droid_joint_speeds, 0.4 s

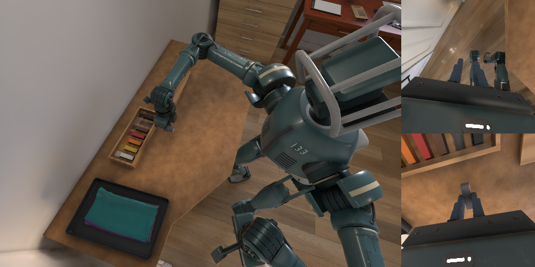R joints 99 57 -99 104 -86 88 -96, 456 -273 69, 0 0 -100, -62 -79 0, 17. L joints 115 58 -93 121 -69 99 -126, 360 222 182, 0 0 -100, -18 -98 0, 24. Torso joints 288. Base. Camera 491 174 808, -20 -44 -88, -94 33 5

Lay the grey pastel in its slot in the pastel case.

[-0.02, -0.13, 0.04, -0.67, 0.01, 0.09, -0.54, 0.86, 0.00, 0.00, 0.00, 0.00, 0.00, 0.00, 0.00, 0.78, 0.000, 0.000, 0.000, 0.000]
